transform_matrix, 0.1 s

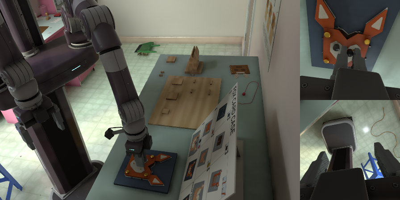R 287 -170 221, 0 0 -100, 0 -100 0, 94. L 487 21 54, 0 0 -100, 43 -90 0, 14. Base. Camera 962 -364 746, -58 57 -59, 75 65 -11
right matrix: 1.000 0.000 -0.002 0.287 0.000 -1.000 -0.001 -0.170 -0.002 0.001 -1.000 0.221; gripper: 0.094
left matrix: 0.904 0.427 0.005 0.487 0.427 -0.904 0.003 0.021 0.005 0.000 -1.000 0.054; gripper: 0.014
base: 0.000 0.000 0.000

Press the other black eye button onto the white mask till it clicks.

right matrix: 1.000 0.000 -0.002 0.287 0.000 -1.000 -0.002 -0.170 -0.002 0.002 -1.000 0.221
left matrix: 0.905 0.426 0.007 0.488 0.426 -0.905 -0.004 0.010 0.005 0.006 -1.000 0.048; gripper: 0.000
